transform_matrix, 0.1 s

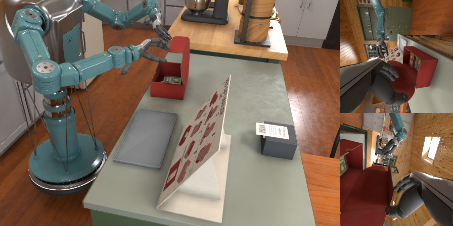R 609 -116 220, 91 22 -34, -3 87 49, 50, tips 15 15 124, 21 80 125, 4 80 125. L 580 183 182, 74 -16 -66, 8 98 -16, 49, tips 15 -14 125, 21 -79 125, 4 -79 125. Base. Camera 788 -1330 739, -10 82 -56, 99 14 4
right matrix: -0.403 -0.027 0.915 0.609 0.439 0.871 0.219 -0.116 -0.803 0.490 -0.339 0.220; gripper: 0.050; thumb: 0.015 0.015 0.124; index: 0.021 0.080 0.125; middle: 0.004 0.080 0.125
left matrix: -0.672 0.077 0.736 0.580 -0.067 0.984 -0.164 0.183 -0.737 -0.159 -0.657 0.182; gripper: 0.049; thumb: 0.015 -0.014 0.125; index: 0.021 -0.079 0.125; middle: 0.004 -0.079 0.125
base: 0.000 0.000 0.000

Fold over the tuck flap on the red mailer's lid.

right matrix: -0.404 -0.183 0.896 0.608 0.188 0.942 0.277 -0.142 -0.895 0.280 -0.346 0.213; gripper: 0.049; thumb: 0.016 0.015 0.124; index: 0.022 0.078 0.125
left matrix: -0.550 0.226 0.804 0.601 0.040 0.969 -0.245 0.185 -0.835 -0.102 -0.541 0.183; gripper: 0.050; thumb: 0.015 -0.014 0.124
